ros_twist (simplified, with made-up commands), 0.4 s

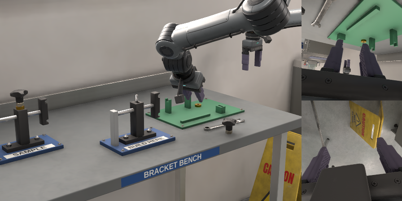R 553 -335 57, 0 0 -100, 0 -100 0, 94. L 329 377 109, 21 -68 -71, 97 24 5, 34. Base. Camera -631 1628 557, 65 -70 -28, -74 -68 -1

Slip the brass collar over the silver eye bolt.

right_twist: {linear: {x: 0.000, y: 0.000, z: 0.000}, angular: {x: 0.00, y: 0.00, z: 0.00}}
right_gripper: {position: 0.094}
left_twist: {linear: {x: 0.085, y: -0.145, z: -0.022}, angular: {x: 0.97, y: -0.03, z: -1.31}}
left_gripper: {position: 0.034}
cmd_vel: {linear: {x: 0.000, y: 0.000}, angular: {z: 0.000}}
